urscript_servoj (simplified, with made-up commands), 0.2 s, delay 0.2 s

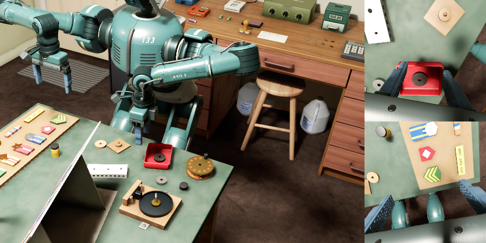R joints 115 42 -91 110 -67 98 -110, 390 -147 961, 0 0 -100, 0 -100 0, 110. L joints 126 47 -121 121 109 -75 164, 377 184 864, 0 0 -100, -99 -15 0, 57. Torso joints 243. Base. Camera 1350 741 1707, -75 -33 -57, -43 90 5
right: servoj([2.0030, 0.7259, -1.5878, 1.9285, -1.1710, 1.7083, -1.9132])
right: rq_move(0)
left: servoj([2.2028, 0.8146, -2.1163, 2.1201, 1.9045, -1.3063, 2.8631])
left: rq_move(122)
set_torso([0.243])
set_base([0.000, 0.000, 0.0000])

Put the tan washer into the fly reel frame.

right: servoj([2.0033, 0.7258, -1.5874, 1.9276, -1.1703, 1.7085, -1.9138])
left: servoj([2.1455, 0.4828, -2.0483, 1.9616, 1.9866, -1.2301, 2.8523])
set_base([0.000, 0.000, 0.0001])
